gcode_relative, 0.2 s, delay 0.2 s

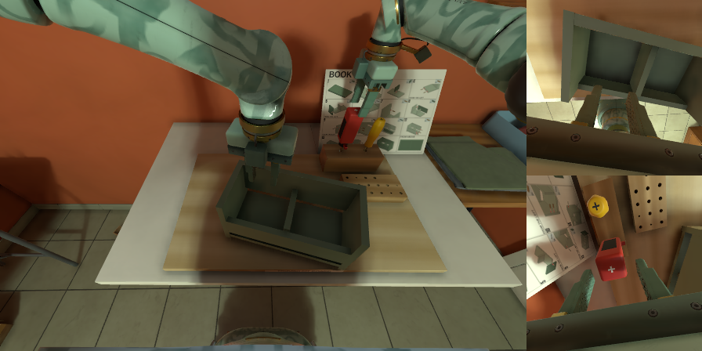R 644 -261 266, 1 -1 -100, -100 1 -1, 60. L 410 2 240, 0 -1 -100, -27 -96 1, 36. Base. Head 0 50. Camera 148 1 558, 64 0 -77, 0 -100 0

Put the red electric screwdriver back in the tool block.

T1 G91 G1 X-31.9 Y-0.4 Z5.0
